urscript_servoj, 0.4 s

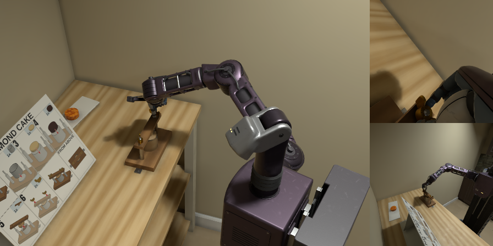R joints 108 39 -129 75 72 -71 101, 609 -332 987, 0 0 -100, 50 -87 0, 11, tips 12 23 105, 13 55 105, 6 38 53, -9 36 47, -18 35 43. Torso joints 681. Base. Camera -156 637 2042, 41 -62 -67, -84 -54 -1
servoj([1.8790, 0.6814, -2.2458, 1.3036, 1.2604, -1.2440, 1.7625])
rq_move(220)
set_thumb([0.012, 0.023, 0.105])
set_index([0.013, 0.055, 0.105])
set_middle([0.006, 0.038, 0.053])
set_ring([-0.009, 0.036, 0.047])
set_little([-0.018, 0.035, 0.043])
set_torso([0.681])
set_base([0.000, 0.000, 0.0000])

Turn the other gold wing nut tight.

rq_move(165)
set_thumb([0.012, 0.010, 0.105])
set_index([0.013, 0.068, 0.105])
set_middle([0.006, 0.037, 0.061])
set_ring([-0.009, 0.034, 0.054])
set_little([-0.018, 0.033, 0.047])
set_base([0.000, 0.000, -0.0006])
